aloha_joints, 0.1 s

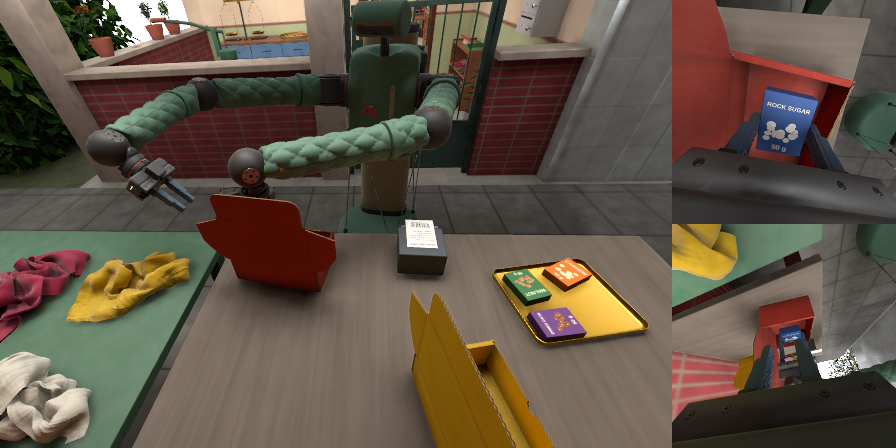R joints 105 49 -104 63 144 -83 -80, 939 -401 194, -2 71 -70, -100 -2 0, 30. L joints 97 0 -93 55 97 -91 -34, 927 -191 99, 0 0 -100, -100 -1 0, 62. Torso joints 459. Base. Camera 1466 176 635, -74 -23 -63, -25 97 -6
[1.691, -0.008, -1.616, 0.959, 1.691, -1.596, -0.597, 0.57, 1.831, 0.851, -1.809, 1.100, 2.513, -1.451, -1.394, 0.27, 0.459, 0.000, 0.000, 0.000]

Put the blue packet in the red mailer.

[1.673, -0.007, -1.626, 0.962, 1.683, -1.577, -0.596, 0.53, 1.831, 0.851, -1.809, 1.099, 2.513, -1.452, -1.395, 0.27, 0.459, 0.000, 0.000, 0.000]
